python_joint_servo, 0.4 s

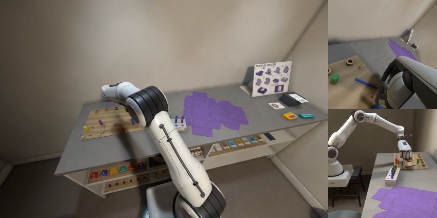R joints -28 39 79 -64 88 90, 680 181 865, -1 0 -100, 30 -95 0, 6, tips 25 47 155, 25 87 157, 9 62 105, -14 57 94, -30 55 84. Torso joints 448. Base. Camera 22 138 1519, 70 -17 -69, -24 -97 0
arm.servo_j([-0.493, 0.689, 1.372, -1.110, 1.539, 1.562])
arm.gripper.move(0.006)
arm.move_thumb(0.025, 0.047, 0.155)
arm.move_index(0.025, 0.087, 0.157)
arm.move_middle(0.009, 0.062, 0.105)
arm.move_ring(-0.014, 0.057, 0.094)
arm.move_little(-0.030, 0.055, 0.084)
torso.move(0.448)
base.move(0.000, 0.000, 0.000)

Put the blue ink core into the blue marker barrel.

arm.servo_j([-0.485, 0.736, 1.331, -1.107, 1.516, 1.575])
arm.move_index(0.025, 0.086, 0.157)
arm.move_middle(0.008, 0.062, 0.105)
